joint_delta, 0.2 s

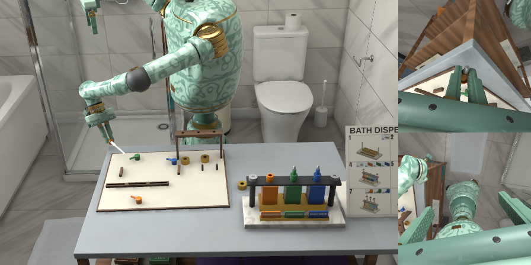R joints 133 27 -103 90 -96 118 -159, 443 -119 438, 0 0 -100, 0 -100 0, 110. L joints 81 8 -107 65 -142 119 -53, 481 145 46, -15 47 -87, -96 -29 0, 12. Torso joints 385. Base. Camera 668 1741 1032, -29 -80 -53, -93 36 -3

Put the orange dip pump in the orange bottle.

L508502499506504507498496 B500500500
